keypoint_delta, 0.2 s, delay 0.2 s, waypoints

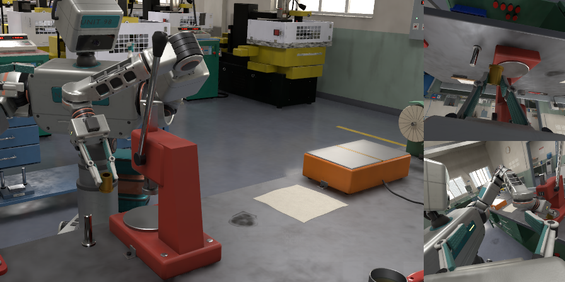R -554 257 1496, 98 10 15, 13 19 -97, 144. L -276 479 1248, 41 72 -56, 83 -4 55, 32. Camera 1493, 1 28 96, 100 -3 0

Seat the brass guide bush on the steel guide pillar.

R500500500 L461525441485464452535469494
